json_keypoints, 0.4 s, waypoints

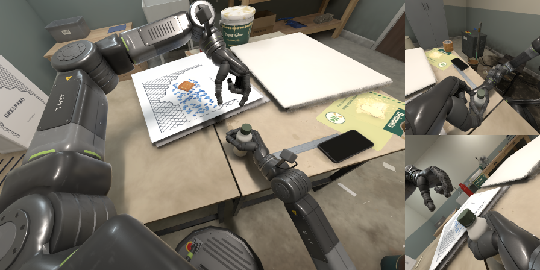R 441 159 828, -13 98 -12, 99 14 0, 0, tips 16 43 119, 20 52 122, 5 40 119, -12 46 118, -28 84 110. L 474 172 953, -59 -18 -79, -42 90 11, 29, tips 15 -16 124, 15 -78 126, 6 -43 75, -10 -40 66, -22 -39 60. Camera 157 45 1236, 48 38 -79, 51 -85 -10
{"right": {"points": [457.6, 40.9, 842.1, 431.5, 157.7, 828.2, 451.3, 160.4, 828.2], "thumb": [15.9, 42.7, 119.3], "index": [20.3, 51.8, 122.0], "middle": [4.9, 39.7, 119.0], "ring": [-12.0, 45.9, 117.8], "little": [-27.5, 84.2, 109.9]}, "left": {"points": [544.8, 193.8, 1046.9, 463.3, 194.6, 955.4, 484.1, 150.1, 949.8], "thumb": [14.8, -16.1, 124.4], "index": [15.3, -77.6, 125.6], "middle": [6.1, -43.4, 74.8], "ring": [-9.9, -40.1, 66.2], "little": [-21.6, -39.3, 59.9]}}

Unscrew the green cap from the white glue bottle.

{"right": {"points": [457.9, 40.6, 839.8, 431.9, 157.4, 826.4, 451.7, 160.1, 826.3], "thumb": [15.9, 68.8, 107.3], "index": [19.4, 36.4, 115.4], "middle": [5.9, 29.8, 111.1], "ring": [-10.8, 43.7, 117.2], "little": [-27.4, 84.2, 109.8]}, "left": {"points": [544.9, 163.3, 1009.6, 443.9, 159.9, 940.3, 459.2, 113.0, 938.0], "thumb": [14.9, -15.9, 124.4], "index": [15.2, -77.8, 125.6], "middle": [6.1, -43.5, 75.2], "ring": [-9.9, -40.1, 66.8], "little": [-21.4, -39.3, 60.0]}}
